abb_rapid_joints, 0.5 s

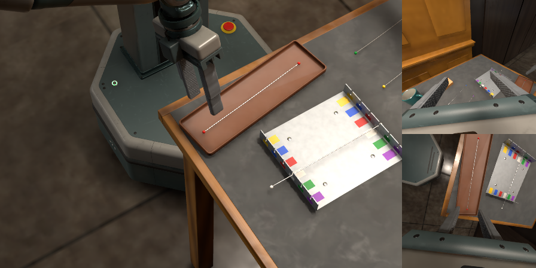R joints -49 133 53 142 -95 63 -8, 463 -217 83, 29 5 -96, 94 15 29, 56. L joints 58 46 -16 138 -111 90 37, 570 197 274, 73 -50 -46, -54 -84 7, 128. Torso joints 555. Camera 1046 -565 1095, -44 26 -86, 52 85 -1
T_ROB_R: MoveAbsJ [-48.9,132.7,52.7,142.4,-95.2,62.7,-7.8], vmax, fine, tool0;
T_ROB_R: g_MoveTo 56.0;
T_ROB_L: MoveAbsJ [58.0,45.9,-16.5,138.5,-111.3,89.8,37.1], vmax, fine, tool0;
T_ROB_L: g_MoveTo 128.0;
Set_torso [554.9];

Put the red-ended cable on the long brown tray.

T_ROB_R: MoveAbsJ [-41.9,130.8,56.2,142.1,-84.0,65.9,-12.9], vmax, fine, tool0;
T_ROB_R: g_MoveTo 55.9;
T_ROB_L: MoveAbsJ [58.1,45.9,-16.5,138.4,-111.3,89.9,37.1], vmax, fine, tool0;
